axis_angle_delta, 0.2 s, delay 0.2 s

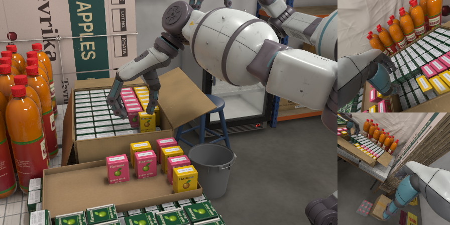R 451 -559 427, 0 0 -100, 100 0 0, 119, tips 21 -14 152, 30 130 154, 6 130 155. L 852 -65 252, 2 -1 -100, -100 0 -2, 52, tips 21 -22 153, 33 -94 155, 9 -94 155. Base. Camera 992 775 622, -24 -88 -41, -96 26 0

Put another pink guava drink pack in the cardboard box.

right position: 0.0 -0.1 0.0; thumb: 0.0 0.0 0.0
left position: 4.0 8.6 -0.1; rotation: 0.00 -0.06 1.00 1.3; gripper: 5.2; thumb: 0.0 0.0 0.0; index: 0.0 0.0 0.0; middle: 0.0 0.0 0.0
base: 0.0 0.0 0.0
